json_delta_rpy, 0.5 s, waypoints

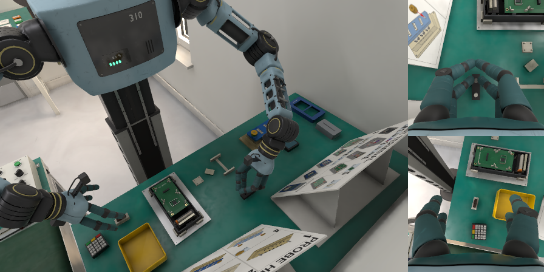R 283 -253 131, -10 54 -84, 98 17 0, 112, tips 19 -66 131, 19 66 131, -19 66 131, -19 -66 131. L 455 121 66, 0 -60 -80, -100 1 -1, 0, tips 19 5 131, 19 -8 131, -19 -10 132, -19 11 132. Base. Camera 726 -189 741, -57 37 -73, 60 80 -6

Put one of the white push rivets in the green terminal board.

{"right": {"position": {"x": 0.1, "y": -0.1, "z": 0.0}, "thumb": {"thumb_x": 0.0, "thumb_y": 0.2, "thumb_z": 0.1}, "index": {"index_x": 0.0, "index_y": -0.2, "index_z": 0.1}, "middle": {"middle_x": 0.0, "middle_y": -0.3, "middle_z": 0.1}, "ring": {"ring_x": 0.0, "ring_y": 0.2, "ring_z": 0.1}}, "left": {"position": {"x": -0.5, "y": -0.1, "z": 9.0}, "rotation": {"roll": -0.2, "pitch": 0.2, "yaw": -0.1}, "thumb": {"thumb_x": 0.0, "thumb_y": -2.1, "thumb_z": -1.9}, "index": {"index_x": 0.0, "index_y": 4.0, "index_z": -1.7}, "middle": {"middle_x": 0.0, "middle_y": 6.8, "middle_z": -2.2}, "ring": {"ring_x": 0.0, "ring_y": -6.2, "ring_z": -2.1}}, "base": {"forward": 0.1, "left": 0.0, "turn_left": 0.0}}
